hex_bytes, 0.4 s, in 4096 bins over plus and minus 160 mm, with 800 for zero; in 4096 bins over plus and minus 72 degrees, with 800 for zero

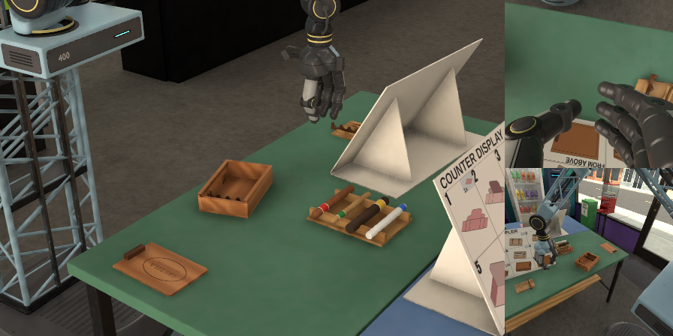R 140 776 1784, -1 100 -1, 54 1 84, 19, tips 0 -22 176, 30 20 178, 0 20 178, -30 20 178. Base. Camera 893, -2 46 89, 100 4 0

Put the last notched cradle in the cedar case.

745CF48D47FD7FB87BD71800800800800800800800800800800800800800800800
